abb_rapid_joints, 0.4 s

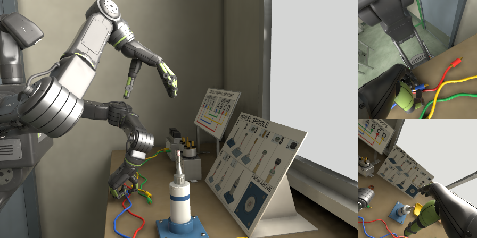R joints 99 55 -50 112 -99 111 -131, 431 -264 368, 0 0 -100, 100 0 0, 96, tips 15 -12 123, 21 106 124, 4 106 125, -13 107 122, -28 104 102. L joints 79 -4 -99 76 -76 96 84, 356 -41 1, 21 23 -95, 98 -4 21, 5, tips 18 -29 107, 19 -54 109, 7 -43 74, -10 -40 66, -22 -39 60. Torso joints 415. Base. Camera 352 -1050 418, 19 97 -15, 98 -20 -3
T_ROB_R: MoveAbsJ [99.0,55.3,-49.6,111.5,-99.1,111.0,-131.0], vmax, fine, tool0;
T_ROB_R: g_MoveTo 96.0;
T_ROB_R: Set_thumb [14.9,-12.0,123.1];
T_ROB_R: Set_index [21.1,105.6,124.2];
T_ROB_R: Set_middle [3.9,106.3,125.3];
T_ROB_R: Set_ring [-12.6,106.7,121.6];
T_ROB_R: Set_little [-28.2,104.3,102.2];
T_ROB_L: MoveAbsJ [79.3,-3.8,-98.7,75.6,-76.2,96.0,83.6], vmax, fine, tool0;
T_ROB_L: g_MoveTo 4.9;
T_ROB_L: Set_thumb [17.5,-28.7,106.8];
T_ROB_L: Set_index [18.7,-53.9,108.5];
T_ROB_L: Set_middle [6.7,-43.3,74.3];
T_ROB_L: Set_ring [-9.8,-40.0,66.3];
T_ROB_L: Set_little [-21.5,-39.4,59.6];
Set_torso [414.6];
Set_base [0.0,0.0,0.0];

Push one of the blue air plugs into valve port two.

T_ROB_L: MoveAbsJ [79.6,-3.6,-98.5,75.8,-76.0,96.2,83.7], vmax, fine, tool0;
T_ROB_L: g_MoveTo 0.0;
T_ROB_L: Set_thumb [18.6,-42.0,101.2];
T_ROB_L: Set_index [21.1,-42.7,100.1];
T_ROB_L: Set_middle [6.7,-43.4,69.6];
T_ROB_L: Set_ring [-9.7,-40.0,61.6];
T_ROB_L: Set_little [-20.5,-39.4,56.6];
Set_base [0.1,0.0,0.0];
